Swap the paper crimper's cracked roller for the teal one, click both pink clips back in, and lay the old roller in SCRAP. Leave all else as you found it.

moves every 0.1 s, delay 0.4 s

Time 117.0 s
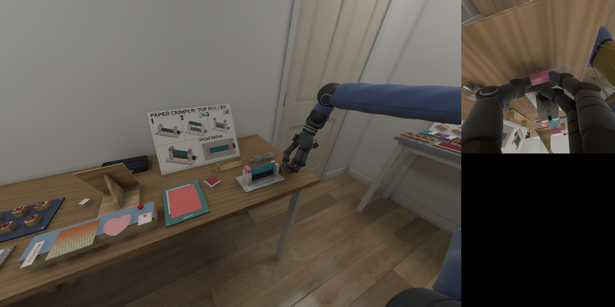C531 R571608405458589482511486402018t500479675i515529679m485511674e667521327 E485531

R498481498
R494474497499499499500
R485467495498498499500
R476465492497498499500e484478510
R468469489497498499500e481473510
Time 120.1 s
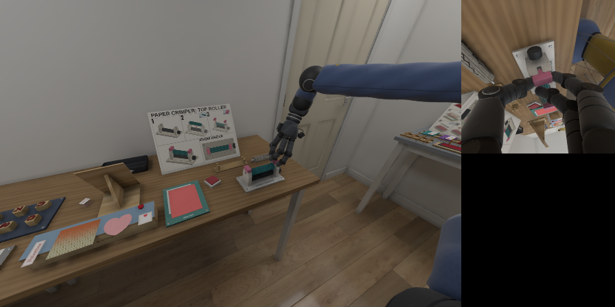C531 R551593399461589475516479403013t500483674i515532679m485505671e656509335 E485531

hold
R499495498
hold
hold
R499496499t500511495i500485496
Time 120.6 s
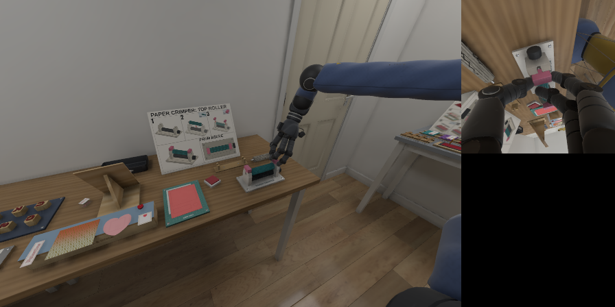C531 R551592398461589475516479403014t500482675i515531679m485505671e656507334 E485531

R499497499t500501500i500499500
Rt500499500i500501500m500502500
Rt500498500i500503500m500503501
R499494499t500497499i500503499m500505500
R500490499t500491500i500506499m500515503
R499484500501499499500t500482501i500512499m500526505
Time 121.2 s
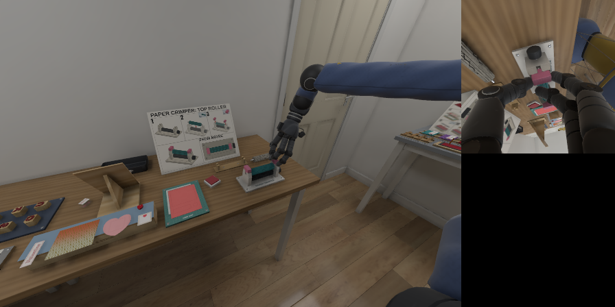C531 R551592398461589475516480403017t500479676i515533680m485505671e656507334 E485531

R498482503502499498500t500478501i500516499m500530505
R494484512505497496500i500509499m500524503
R491489522508495494500t500491500i500502499m500515501
R487494531510494492500i500497500m500508501e467474518
R485498537512493491500e462474520
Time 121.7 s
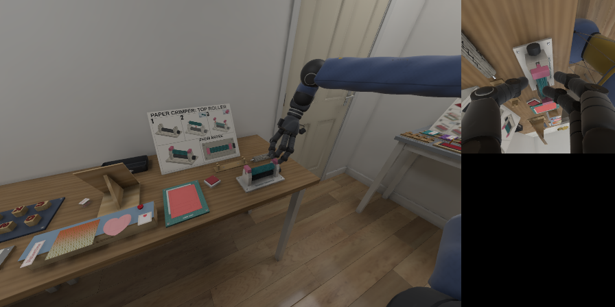C531 R551586399462589476516481403052t500462676i515545679m485530676e655505334 E485531

R485502539513492490500e461477520
R486508538513492490500e464484519
R488518532514493491500e471492518
R490526525514493491500
R493529514512494492500
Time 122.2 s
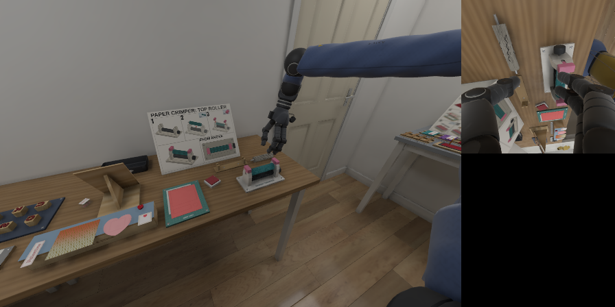C531 R545584416477597489526495404069t500453676i515546678m485545678e638492343 E485531

R496527505510495493500
R498519500507497496500
R499511498505498498500e504511504
R500505498e503510504
Re502506502
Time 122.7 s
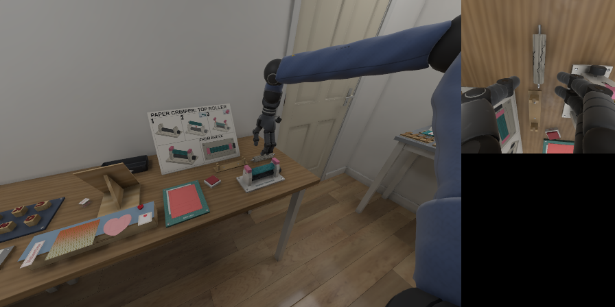C531 R541597428493600507538509408069t500453676i515545678m485545678e627490350 E485531

hold
hold
hold
hold
hold
hold
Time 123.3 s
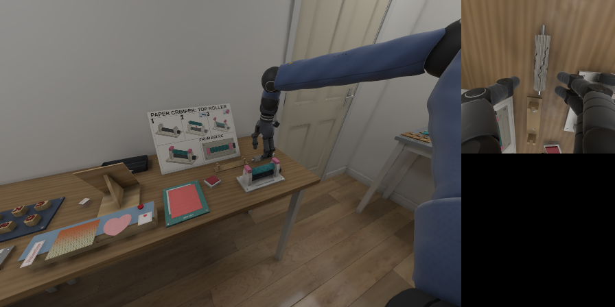C531 R541600428495599511540512409069t500453676i515545678m485545678e628492351 E485531

R500498499
hold
R500499499500500499500
hold
Rt500504500i500496500m500496500
R499501499t500512500i500488500m500488500
R500506499t500512500i500488500m500488500
R500512498t500512500i500487499m500488500
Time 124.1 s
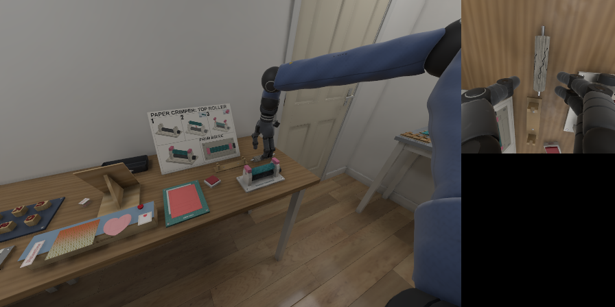C531 R542601428495599511540512409069t500453676i515545678m485545678e628492351 E485531

R500516498t500512500i500487499m500488500
R500514498t500512500i500487500m500488500
R500509498t500502500i500498500m500498500e506515505
R500503499t500510497i500492498m500492498
Rt500502499i500498499m500498499
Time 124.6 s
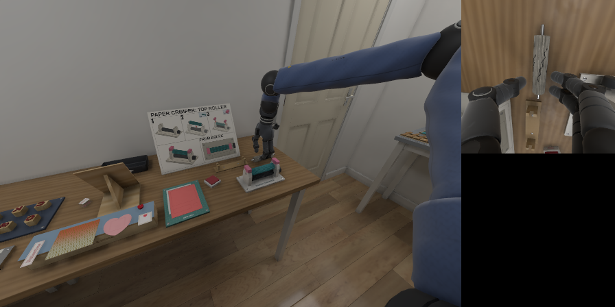C531 R542605428495599511540512409041t500467676i515531678m485532678e628493352 E485531

R499498499500499500500t500511497i500491498m500490498
Rt500519493i500484495m500484495
Rt500525490i500480493m500480493
Rt500524490
Rt500523490
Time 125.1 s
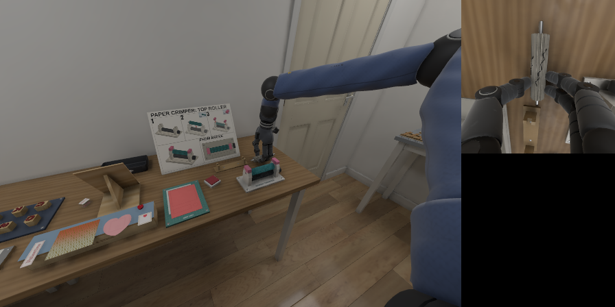C531 R542609428495599511541512409024t500476676i515523678m485523678e629498353 E485531

R499497499t500522491i500482494m500482494
R499493499t500521491m500483494
R499488499i500483494
R498481500t500520492
R495474500500501501500i500484494m500484494
R487466500
R479459498500500501500e485482499
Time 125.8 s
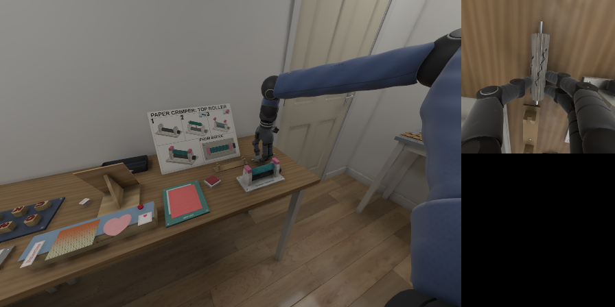C531 R542607428495599511541512410021t500478676i515521678m485522678e629497353 E485531

R467462494499500501500t500519492e478480502
R458469489e475484506
R452480485499500501500e473489509
R449488483499500502500e472492510
R448492482e472495511
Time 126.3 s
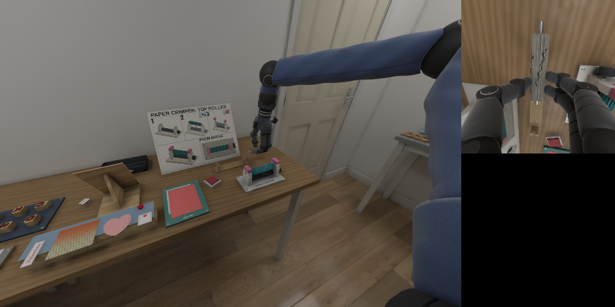C531 R535591428493599511540513409021t500478676i515522678m485522678e623489351 E485531

R448493481500501502500e471496512
R448494481e470496512
R448494481499500502500e469497511
R447494481499500502500e468498511
R448493481499500502500e467498510
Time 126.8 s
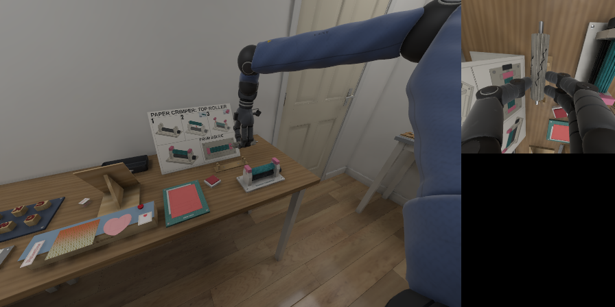C531 R512584421491599509539512409021t500478676i515521678m485522678e611484355 E485531

R448493481499501502500e466498510
R448494481499501502500e465499509
R448494482500500502500e465499508
R448494481500500502500e464500507
R447494481499500502500e463500506
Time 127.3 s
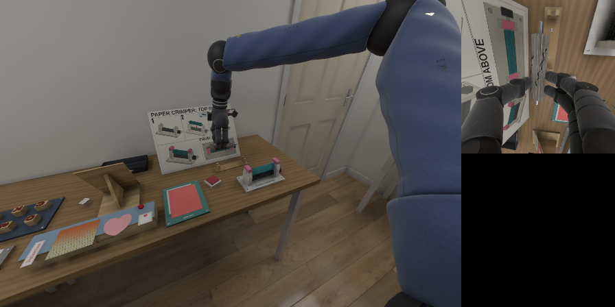C531 R482581411488599508538512408021t500478676i515521678m485522678e589480362 E485531

R448495481499500502500e462501505
R448494481500500502500e461501504
R448494482500501502500e460501503
R447494483499501502500e459502503
R447496484499500502500e458504502
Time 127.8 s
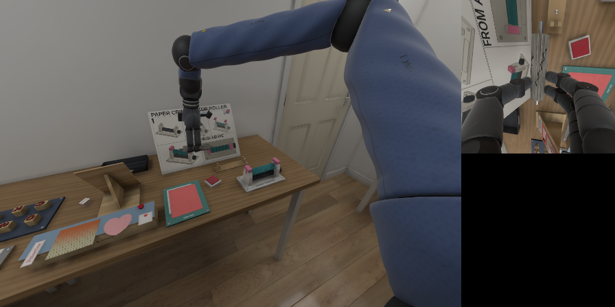C531 R454578402486599507537512408021t500478676i515521678m485522678e568478364 E485531

R446498486500500502500e457506500
R445499488500500502500e455507499
R445499490500501502500e454508498
R446500493500501503500e454509497
R445503496e453511495
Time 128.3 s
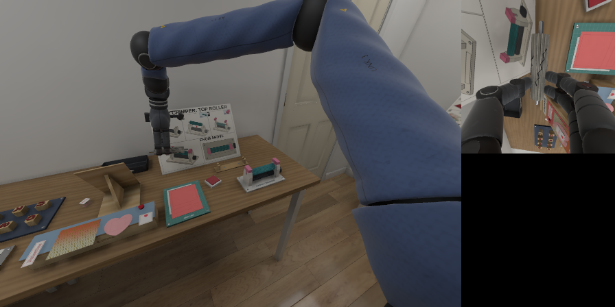C531 R426577393483598505536511407021t500478676i515522678m485522678e545479365 E485531

R446504499500500502500e451514494
R446507503500500502500e450517493
R447510509500500503500e451525496
R452515518e453530497
R459519525
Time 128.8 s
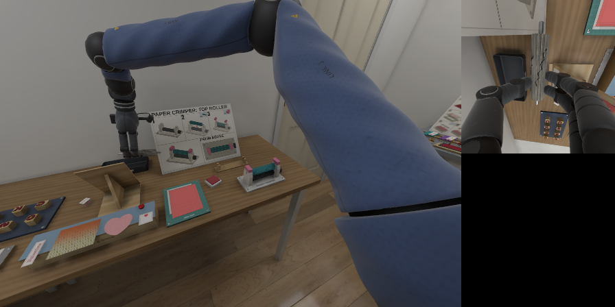C531 R397578390480598504535511407021t500478676i515522678m485522678e519483362 E485531

R470520527501501501500
R480518525
R489512520
R494507512
R499502506
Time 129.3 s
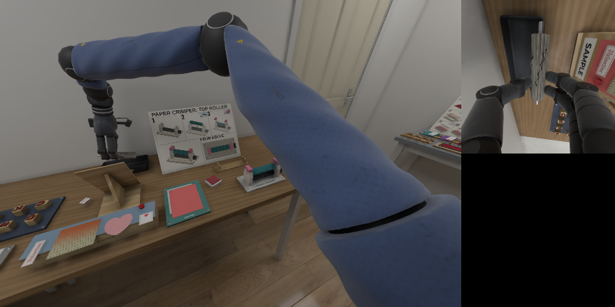C531 R372586399478598503535510407021t500478676i515521678m485522678e494495358 E485531

hold
hold
hold
hold
R500502499
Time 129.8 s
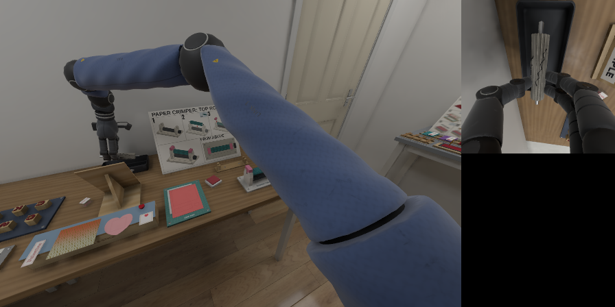C531 R367591406478597504534511407021t500478676i515521678m485522678e489500357 E485531

R500507500
R499513500
R499518499
R500518498
R501515499
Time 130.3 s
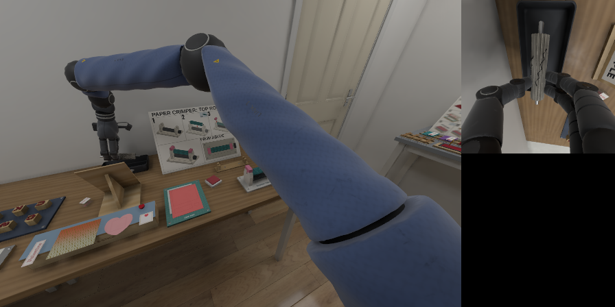C531 R367592407477597504534512407021t500478676i515521678m485522678e489501358 E485531

R501510500
R500507499
hold
hold
hold
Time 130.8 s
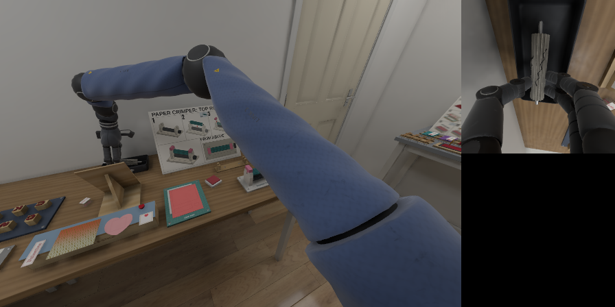C531 R367601407477597504534512407021t500478676i515521678m485522678e489506360 E485531

R501500499t500510497i500492498m500492498
R501501499500499500500t500499500i500499500m500499500
R500500499t500499500i500501500m500501500
R500498499t500498500i500503500m500503500
R500493499t500497500i500504500m500504500
R501487499t500492500i500508500m500508500
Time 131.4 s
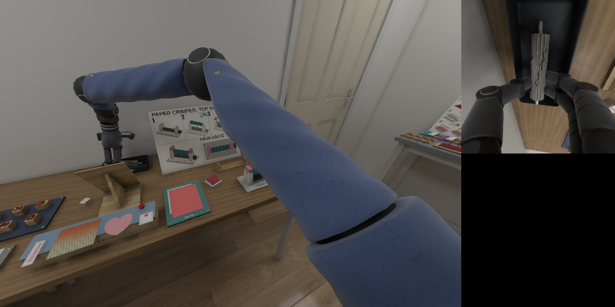C531 R367603407477597504534512407022t500477676i515522678m485522678e489507361 E485531

R501477497502500501500t500484500i500516500m500516500
R503467495503500502500t500478500i500522500m500522500
R508458490504500503500t500481500i500519500m500519500
R512453485506500505500e531468501
R514450481507500505500
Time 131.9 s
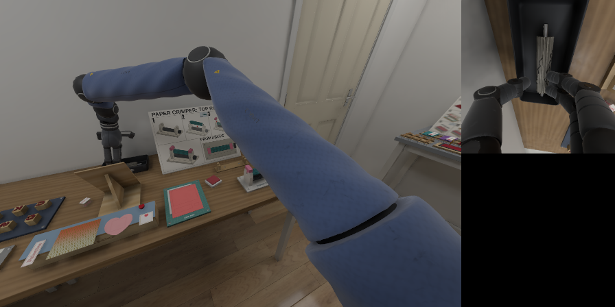C531 R367600406477597504534512407036t500470676i515528678m485529678e490504360 E485531

R515451480506500505500
R513458482505500504500
R510466486504500503500i500501500
R506476490503500502500
R504486493
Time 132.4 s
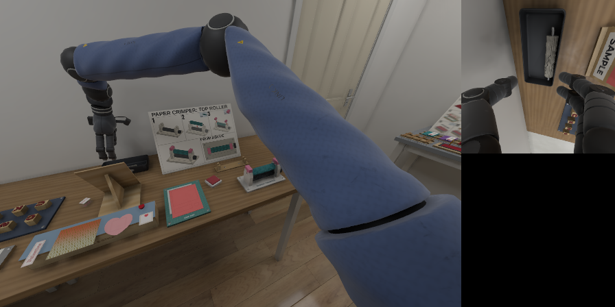C531 R372576400470594514533524409078t500448676i515550678m485550678e506487359 E485531

R502493496500500501500
R500497498
hold
hold
R499499498
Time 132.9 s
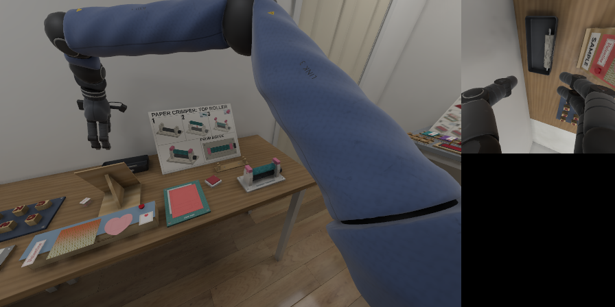C531 R376563395465592520531531410079t500448676i515550678m485550678e514480358 E485531

hold
R499499498
hold
hold
hold
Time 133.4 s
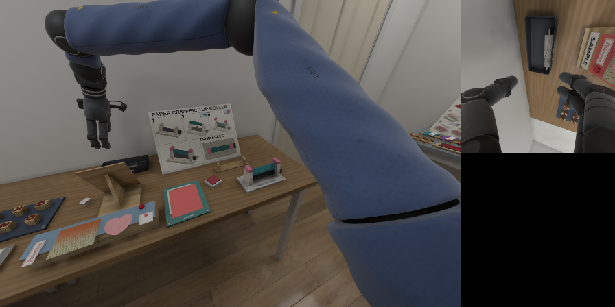C531 R376562395465592520531531410079t500448676i515550678m485550678e514480358 E485531

hold
hold
hold
hold
hold
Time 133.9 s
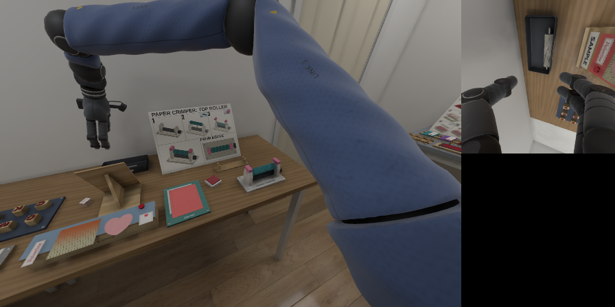C531 R376562395465592520531531410079t500448676i515550678m485550678e514480358 E485531

done
